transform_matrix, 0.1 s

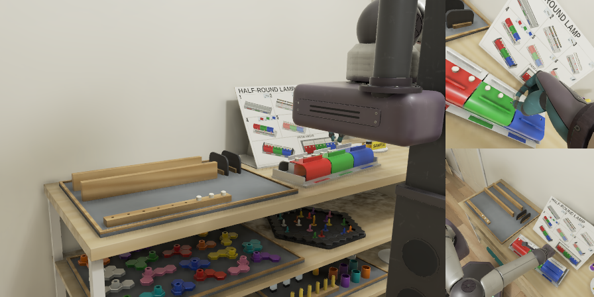R 461 -346 110, 0 1 -100, 99 10 0, 1, tips 15 35 125, 16 58 126, 7 44 64, -10 41 57, -22 41 52. Base. Camera -440 708 369, 81 -54 -22, -55 -83 1
matrix: -0.102 0.995 -0.001 0.461 0.995 0.102 0.007 -0.346 0.007 0.000 -1.000 0.110; gripper: 0.001; thumb: 0.015 0.035 0.125; index: 0.016 0.058 0.126; middle: 0.007 0.044 0.064; ring: -0.010 0.041 0.057; little: -0.022 0.041 0.052
base: 0.000 0.000 0.000

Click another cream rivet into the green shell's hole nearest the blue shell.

matrix: -0.106 0.994 0.004 0.462 0.994 0.106 0.000 -0.354 -0.001 0.004 -1.000 0.095; gripper: 0.000; thumb: 0.016 0.043 0.122; index: 0.017 0.050 0.123; ring: -0.010 0.042 0.057; little: -0.021 0.041 0.052
